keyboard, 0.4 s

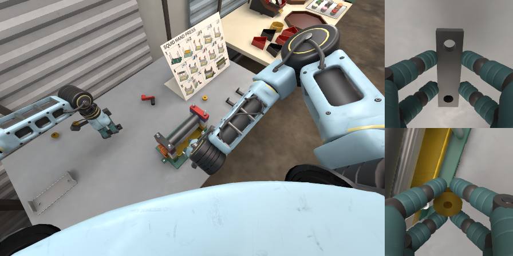R 18 544 193, -9 91 40, 89 25 -37, 2, tips 19 -9 131, 19 9 131, -19 8 131, -19 -9 130. L -362 583 297, 0 100 0, -61 1 80, 20, tips 18 18 130, 19 -18 130, -19 -18 130, -19 18 130. Base. Camera 673, 0 88 47, 100 0 0

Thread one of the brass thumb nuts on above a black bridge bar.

R> x1 middle 0 1 0 L> x15 B 42 11 -4.3
